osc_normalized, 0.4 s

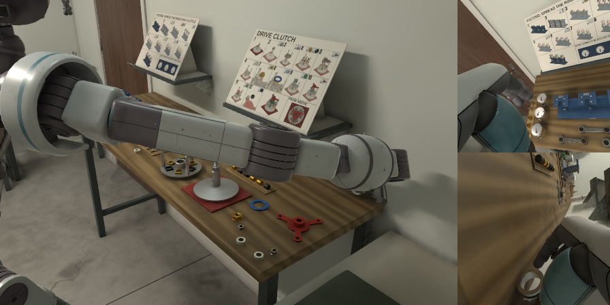R 638 -839 29, 66 -10 -75, 18 98 3, 37, tips 22 18 153, 22 97 154, 9 54 93. L 692 430 541, 0 0 -100, -100 0 0, 119, tips 21 14 152, 30 -130 154, 6 -130 154. Base. Camera -588 -898 702, 83 36 -42, 40 -92 0

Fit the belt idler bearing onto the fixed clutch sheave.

[0.000, 0.000, 0.000, 0.000, 0.000, 0.000, 0.50, 0.000, 0.032, 0.000, 0.000, -0.025, 0.000, 0.000, 0.000, 0.000, 0.000, 0.000, 0.000, 0.000, 0.000, 0.000, -1.00, 0.000, 0.000, 0.000, 0.000, 0.000, 0.000, 0.000, 0.000, 0.000, 0.000, 0.000, 0.000]
